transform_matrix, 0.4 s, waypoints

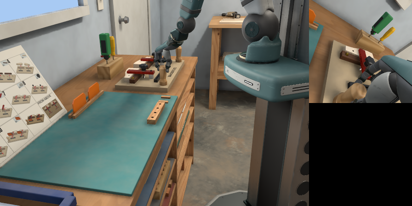R 291 -380 901, 2 -2 -100, 46 -89 3, 15, tips 10 26 125, 21 68 126, 7 45 69. Base. Camera 671 858 1284, -24 -89 -39, -96 27 -3
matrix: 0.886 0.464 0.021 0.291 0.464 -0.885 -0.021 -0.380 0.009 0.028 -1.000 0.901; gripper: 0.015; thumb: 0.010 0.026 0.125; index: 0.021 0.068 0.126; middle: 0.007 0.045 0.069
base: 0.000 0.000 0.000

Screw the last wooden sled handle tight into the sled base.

matrix: 0.886 0.463 0.021 0.291 0.464 -0.886 -0.020 -0.379 0.009 0.027 -1.000 0.901; gripper: 0.017; thumb: 0.016 0.023 0.124; index: 0.014 0.073 0.125; middle: 0.007 0.045 0.068
